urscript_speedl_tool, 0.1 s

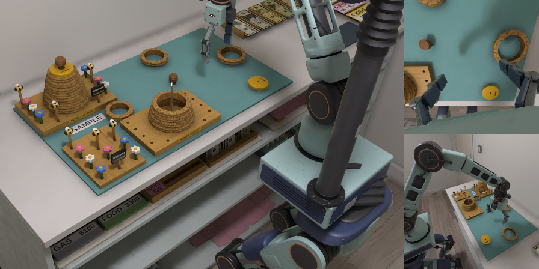R 95 914 1431, 0 100 -1, 54 1 84, 130. Base. Camera 1021, 3 67 74, 100 -5 0

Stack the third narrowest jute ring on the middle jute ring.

speedl(in_tool([0.016, 0.219, 0.079, 0.00, 0.00, 0.00]), a=5)
rq_move(15)
set_base([0.000, 0.000, 0.00])
